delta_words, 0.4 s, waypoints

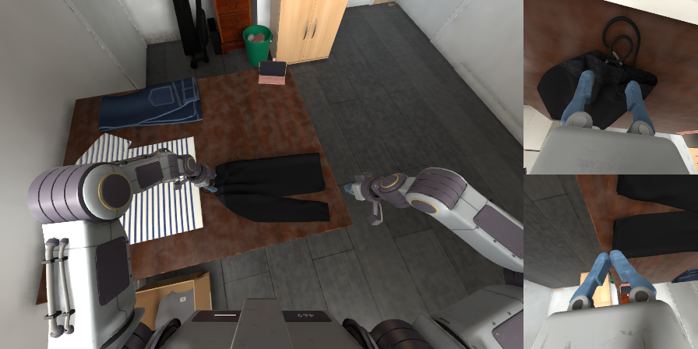R 291 549 167, -12 94 32, -94 0 -33, 0. L -192 648 221, 25 97 4, -15 0 99, 46. Base. Head 0 69. Camera 1324, 0 93 36, 100 0 0

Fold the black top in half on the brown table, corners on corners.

R right 0 L right 50 near 5 cw 3 B512520525 E500500
